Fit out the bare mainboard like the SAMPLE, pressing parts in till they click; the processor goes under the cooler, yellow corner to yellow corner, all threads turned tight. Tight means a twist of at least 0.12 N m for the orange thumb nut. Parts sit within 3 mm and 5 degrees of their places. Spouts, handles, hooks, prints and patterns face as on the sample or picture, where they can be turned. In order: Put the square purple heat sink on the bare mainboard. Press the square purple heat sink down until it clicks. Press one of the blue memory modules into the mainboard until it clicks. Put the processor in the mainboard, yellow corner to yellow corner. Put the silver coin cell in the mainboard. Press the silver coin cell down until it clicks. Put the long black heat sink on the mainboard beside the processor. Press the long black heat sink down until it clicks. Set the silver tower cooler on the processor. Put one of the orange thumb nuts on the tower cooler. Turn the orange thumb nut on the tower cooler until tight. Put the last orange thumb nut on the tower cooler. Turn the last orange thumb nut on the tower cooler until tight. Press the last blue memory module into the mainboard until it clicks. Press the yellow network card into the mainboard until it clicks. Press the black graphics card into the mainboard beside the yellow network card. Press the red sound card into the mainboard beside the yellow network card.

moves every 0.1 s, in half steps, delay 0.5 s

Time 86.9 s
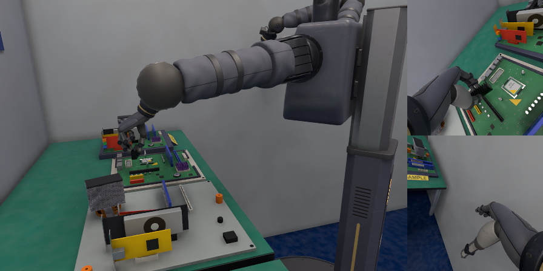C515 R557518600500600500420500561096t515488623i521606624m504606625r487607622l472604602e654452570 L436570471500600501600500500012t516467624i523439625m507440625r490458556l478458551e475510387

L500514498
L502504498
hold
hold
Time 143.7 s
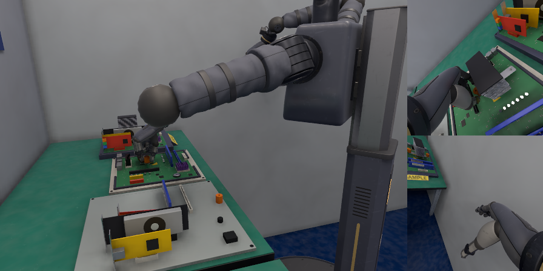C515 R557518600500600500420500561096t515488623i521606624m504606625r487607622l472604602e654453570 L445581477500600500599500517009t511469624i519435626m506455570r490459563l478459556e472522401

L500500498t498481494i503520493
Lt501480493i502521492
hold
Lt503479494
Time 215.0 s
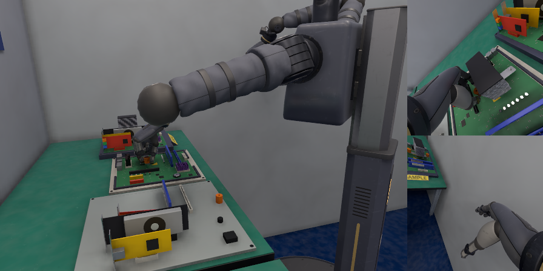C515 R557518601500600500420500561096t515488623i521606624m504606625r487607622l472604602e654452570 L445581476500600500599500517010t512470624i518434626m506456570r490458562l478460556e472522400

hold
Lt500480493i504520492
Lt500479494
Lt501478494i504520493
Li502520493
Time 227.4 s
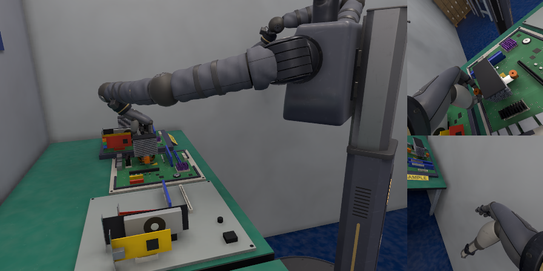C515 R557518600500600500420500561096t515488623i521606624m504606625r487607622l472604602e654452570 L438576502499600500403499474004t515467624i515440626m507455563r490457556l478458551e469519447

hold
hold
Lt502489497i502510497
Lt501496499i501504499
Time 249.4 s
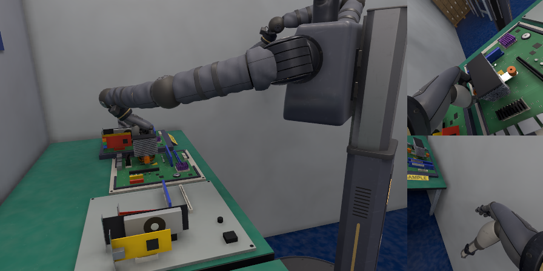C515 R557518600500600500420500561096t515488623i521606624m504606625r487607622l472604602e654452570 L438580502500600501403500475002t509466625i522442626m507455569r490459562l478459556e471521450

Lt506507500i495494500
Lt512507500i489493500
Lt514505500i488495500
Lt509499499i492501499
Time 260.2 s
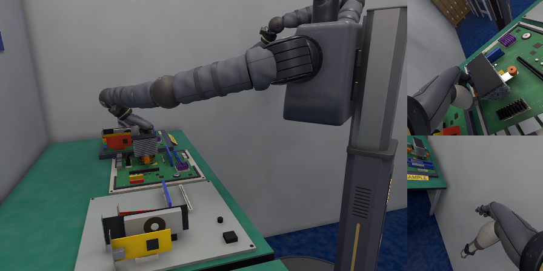C515 R557518600500600500420500561096t515488623i521606624m504606625r487607622l472604602e654452570 L438580503500600501403500475006t517469624i515439625m507455569r490459562l478459556e471521450

Lt500478494
Lt502477494
Li498521492
hold
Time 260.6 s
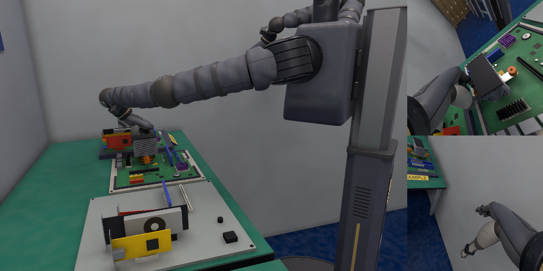C515 R558518600500600500420500561096t515488623i521606624m504606625r487607622l472604602e654452570 L438580503500600501403500475005t515468624i517441626m507455569r490459562l478459556e471521450

Lt508480495i494519492
Lt499503501i500496501
Lt498506501i502494501
Lt499506501i501493501
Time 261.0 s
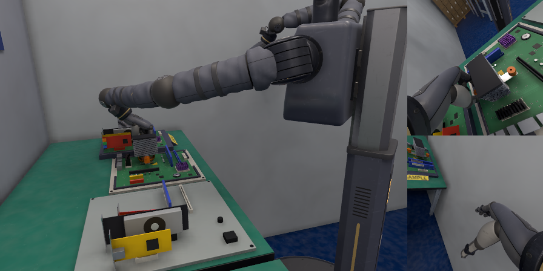C515 R557518600500600500420500561096t515488623i521606624m504606625r487607622l472604602e654452570 L438580502500600500403500475001t508465624i524443626m507455569r490459562l478459556e471521449

Lt504507501i497493501
Lt510508500i491493500
Lt514507500i487495500
Lt511502500i490498500
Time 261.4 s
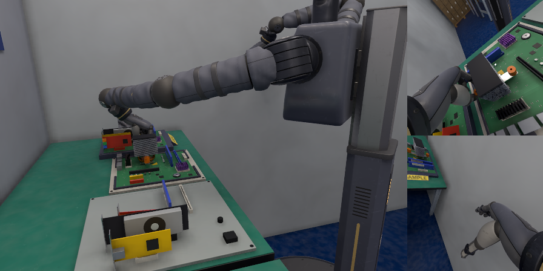C515 R557518600500600500420500561096t515488623i521606624m504606625r487607622l472604602e654452570 L438580502500600500403500475000t503461623i528447625m507455569r490459562l478459556e471521450

Lt506494499i496507499
Lt502484496i501516496
Lt501479494i503521493
Lt496481494i503520493
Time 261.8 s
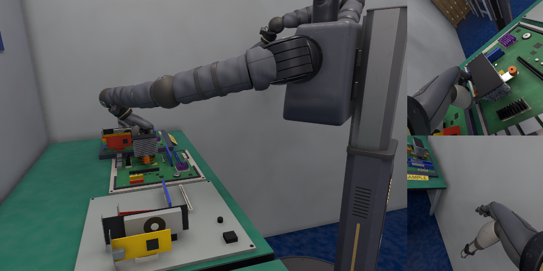C515 R557518601500600500420500561096t515488623i521606624m504606625r487607622l472604602e654452570 L438580503500600501403500475008t509470624i523438626m507455569r490459562l478459556e471521450

Lt496481494i503520492
Lt497480494i504521492
hold
Lt499479493
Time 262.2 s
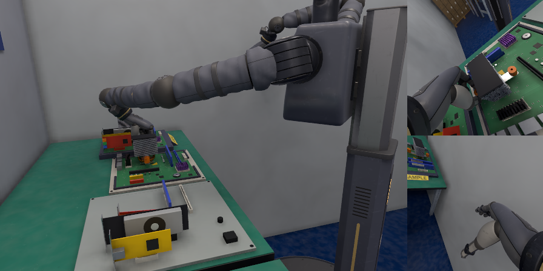C515 R557518601500600500420500561096t515488623i521606624m504606625r487607622l472604602e654452570 L438580503500600501403500475006t517468624i516440626m507455569r490459562l478459556e471521450

Lt501478494
Lt502477494i502521492
Li502521493
Lt503477494i500521493
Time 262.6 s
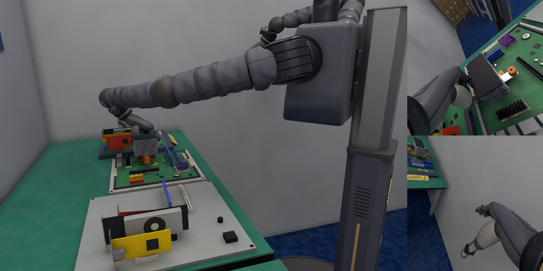C515 R557518600500600500420500561096t515488623i521606624m504606625r487607622l472604602e654452570 L438580502500600501403500475004t514467624i517440626m507455569r490459562l478459556e471521450

Lt494497499i503503499
Lt494500499i505500499
Lt495501499i504499499
Lt500504500i500496500
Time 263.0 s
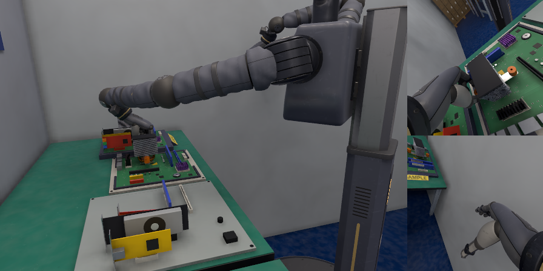C515 R557518600500600500420500561096t515488623i521606624m504606625r487607622l472604602e654452570 L438580503500600501403500475003t511466625i522441626m507455569r490459562l478459556e471521450

Lt507507500i493494500
Lt513507500i488494500
Lt513504500i488496500
Lt508497499i494503499
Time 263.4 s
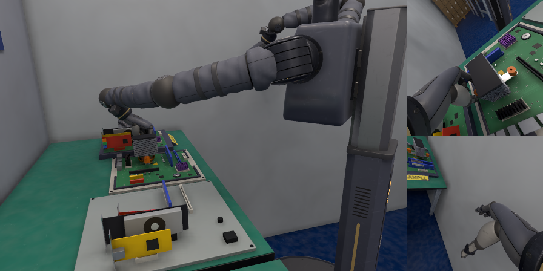C515 R557518600500600500420500561096t515488623i521606624m504606625r487607622l472604602e654452570 L438580503500600501403500475000t503465624i529444626m507455569r490459562l478459556e471521450

Lt503487497i499513497
Lt501480495i503520495
Lt496481495i503520494
hold
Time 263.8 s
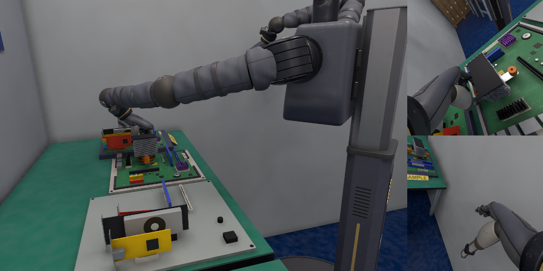C515 R558518600500600500420500561096t515488623i521606624m504606625r487607622l472604602e654452570 L438580503500600501403500475010t512471624i520437626m507455569r490459562l478459556e471521450

Lt498481494i504520492
Lt500480494
Lt501479494i504521492
Lt503478494
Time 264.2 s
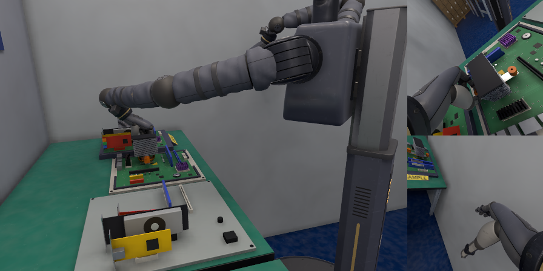C515 R557518601500600500420500561096t515488623i521606624m504606625r487607622l472604602e654452570 L438580503500600501403500475005t517468624i516441626m507455569r490459562l478459556e471521450

hold
Lt507479495i497520492
hold
Lt499499500i500501500
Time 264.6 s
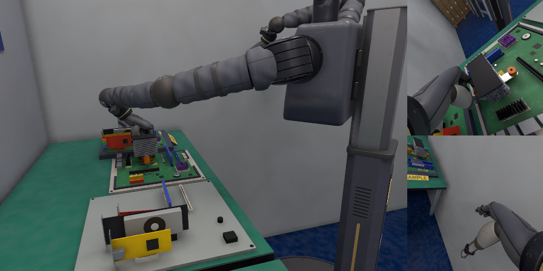C515 R558518600500600500420500561096t515488623i521606624m504606625r487607622l472604602e654452570 L438580502500600500403500475003t511467624i519441626m507455569r490459562l478459556e471521450

Lt498503501i500496501
Lt497504501i501495501
Lt500504500i501496500
Lt505507500i496494500
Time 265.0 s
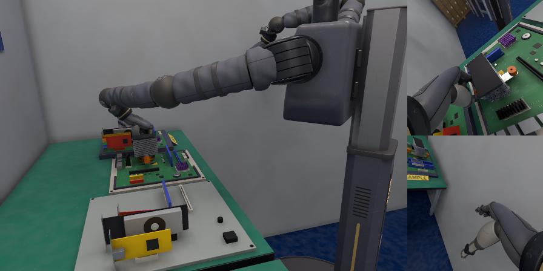C515 R557518600500600500420500561096t515488623i521606624m504606625r487607622l472604602e654452570 L438580503500600501403500475000t505461624i528448625m507455569r490459562l478459556e471521450

Lt511508500i490493500
Lt513506500i487495500
Lt510501500i491500500
Lt505492498i497509498
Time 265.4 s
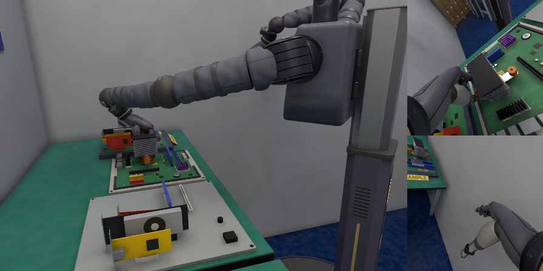C515 R558518600500600500420500561096t515488623i521606624m504606625r487607622l472604602e654452570 L438580503500600501403500475000t502464624i529444626m507455569r490459562l478459556e471521450

Lt502483496i502518496
Lt501479494i504521493
Lt497481495
Lt497481494i503520492
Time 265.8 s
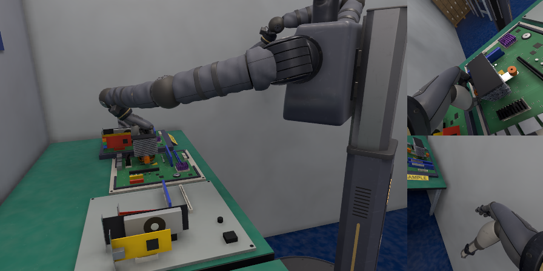C515 R557518600500600500420500561096t515488623i521606624m504606625r487607622l472604602e654452570 L438580503500600501403500475010t514471624i517437626m507455569r490459562l478459556e471521450

Lt498480494
Lt499479493i501521491
Lt501478493
Li501521492
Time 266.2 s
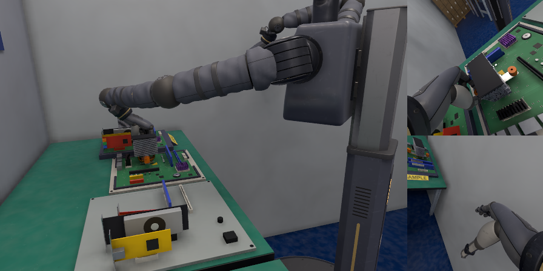C515 R558518601500600500420500561096t515488623i521606624m504606625r487607622l472604602e654452570 L438580503500600501403500475005t517468624i517440626m507455569r490459562l478459556e471521450

L500500504t505478495
hold
Li495519492
Lt498500500i502500500
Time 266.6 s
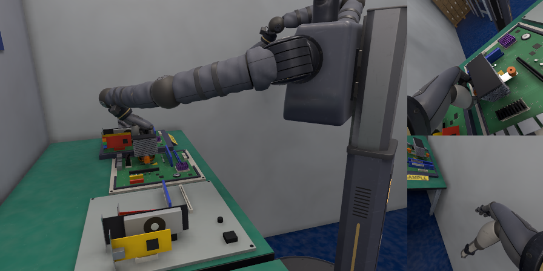C515 R558518600500600500420500561096t515488623i521606624m504606625r487607622l472604602e654452570 L438580502500600500403500475003t510467624i519441626m507455569r490459562l478459556e471521449

Lt496502500i504498500
Lt497503500i504498500
Lt502505500i499495500
L500500498t509508500i493493500
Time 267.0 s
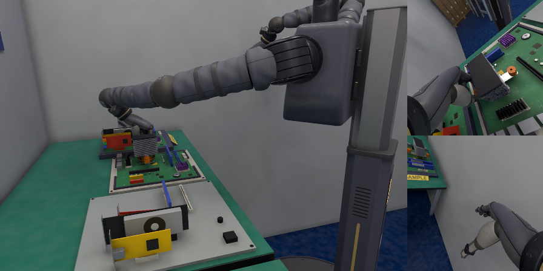C515 R557518600500600500420500561096t515488623i521606624m504606625r487607622l472604602e654452570 L438580502500600500403500475000t505462624i525445626m507455569r490459562l478459556e471521450

Lt514507500i488494500
Lt512503500i490498500
Lt507495499i495505499
Lt502486497i500514497
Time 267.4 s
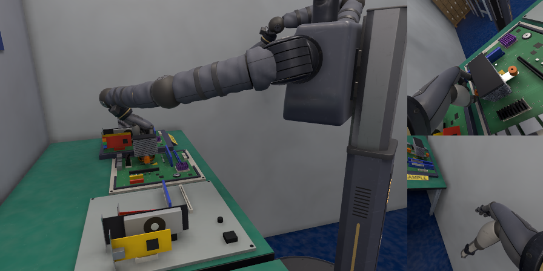C515 R557518601500600500420500561096t515488623i521606624m504606625r487607622l472604602e654452570 L438580503500600501403500475000t502465624i529443626m507455569r490459562l478459556e471521450

Lt501480495i503520494
Lt496481495i503520494
Li503519493
Lt497481493i502520492
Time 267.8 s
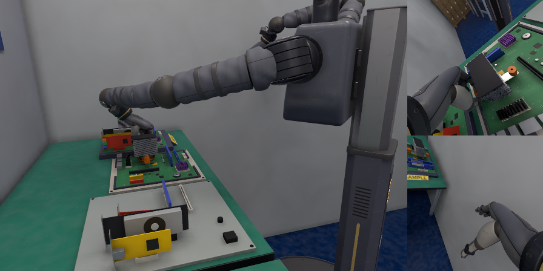C515 R557518600500600500420500561096t515488623i521606624m504606625r487607622l472604602e654452570 L438580503500600501403500475010t516471624i516437626m507455569r490459562l478459556e471521450

Lt500480493
Lt502479493
Lt502478493i504520492
Lt503477494i505520493
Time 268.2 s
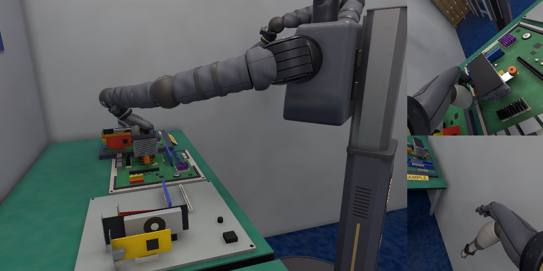C515 R558518600500600500420500561096t515488623i521606624m504606625r487607622l472604602e654452570 L438580503500600500403500475004t515468625i517441626m507455569r490459562l478459556e471521450

hold
Lt504478495i499521493
Lt497497500i501501500
Lt495500500i502499500
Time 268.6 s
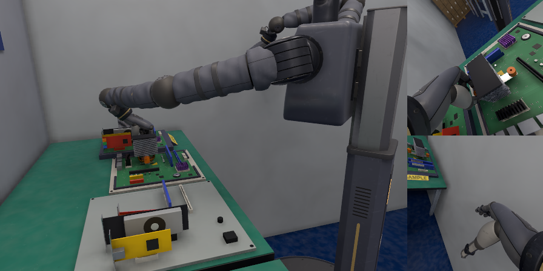C515 R558518600500600500420500561096t515488623i521606624m504606625r487607622l472604602e654452570 L438580502500600500403500475004t512467624i516441626m507455569r490459562l478459556e471521449

L500502498t495501499i503498499
Lt499503500i500496500
Lt505506500i494493500
Lt512507500i489493500
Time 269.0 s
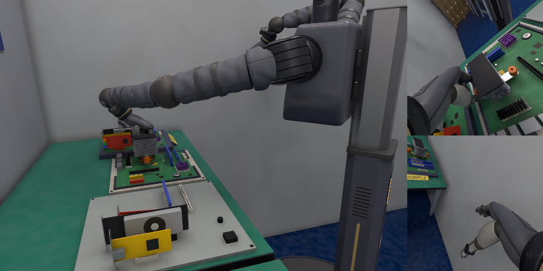C515 R557518601500600500420500561096t515488623i521606624m504606625r487607622l472604602e654452570 L438580503500600501403500475000t507464625i527446626m507455569r490459562l478459556e471521450

Lt513505500i488495500
Lt509500499i493501499
Lt504490498i498511498
Lt501481495i502519495
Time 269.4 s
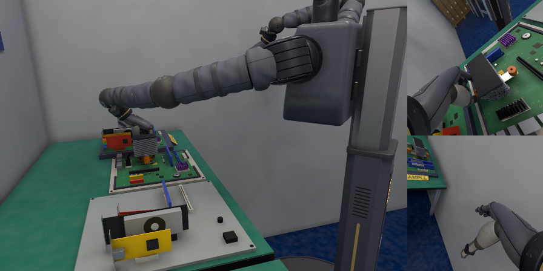C515 R557518601500600500420500561096t515488623i521606624m504606625r487607622l472604602e654452570 L438580503500600500403500475002t503466624i528442626m507455569r490459562l478459556e471521450

Lt501480494i503520494
Lt497482494i504520493
Lt497481494
Lt498480494i503520492
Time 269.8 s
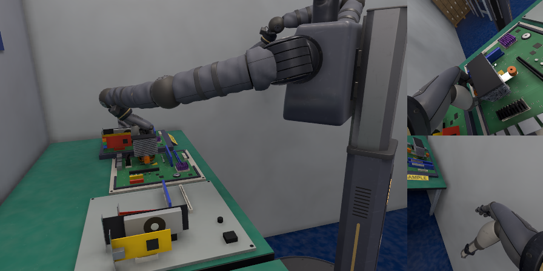C515 R557518600500600500420500561096t515488623i521606624m504606625r487607622l472604602e654452570 L438580503500600501403500475008t517470624i516438625m507455569r490459562l478459556e471521449

Lt498479494
Lt499478494i502521492
hold
Lt500477494
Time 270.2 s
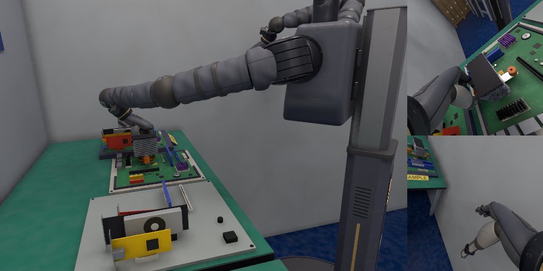C515 R558518600500600500420500561096t515488623i521606624m504606625r487607622l472604602e654452570 L438580503500600501403500475004t516468624i517441626m507455569r490459562l478459556e471521449

Li497521492
L502502508
L504502508t501488497i498510496
Lt493499499i503494501
R504500504 Lt489503499i506489503
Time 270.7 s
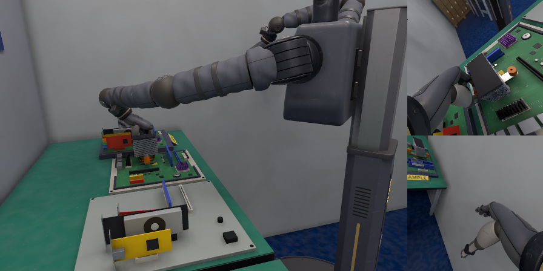C515 R558518600500600500420500561096t515488623i521606624m504606625r487607622l472604602e654452570 L438580502500600500403500475002t515466625i523442626m507455569r490459562l478459556e470521449

L507500512t491504499i504489503
Lt499505500i499490502
R500502500 Lt508507500i492492500
R496500498 L498500494t511506500i490494500
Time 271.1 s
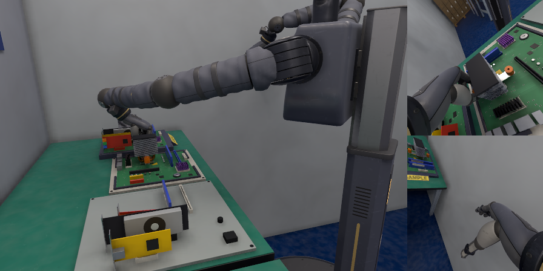C515 R557518600500600500420500560096t515488623i521606624m504606625r487607622l472604602e654452570 L437580501499600500403499474000t512462625i524454623m507455569r490459562l478459556e470521449

Lt499499500i501501500
Lt501500500i498499500m500501503r500500502l500500501
R502500500 Lt504500500i494498500m499501505r500501503l500500502
Li493497499
